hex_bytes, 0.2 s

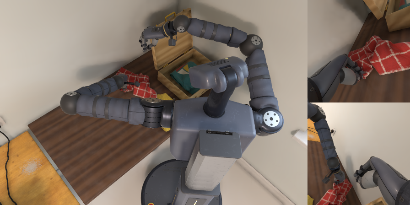R -7 893 927, -26 97 5, -95 -26 17, 0, tips 13 44 121, 23 50 126, 3 51 126, -13 51 122, -27 53 109. L -127 1241 957, 0 100 5, -6 5 -100, 0, tips 14 -40 124, 22 -51 126, 5 -49 126, -13 -47 122, -27 -49 109. Base. Camera 1266, 3 82 57, 100 -4 0

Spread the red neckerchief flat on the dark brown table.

800800800800800800FFB8008008008008008008008008008008008008008008007EA807791800800800FFF800800800800800800800800800800800800800800800800800800
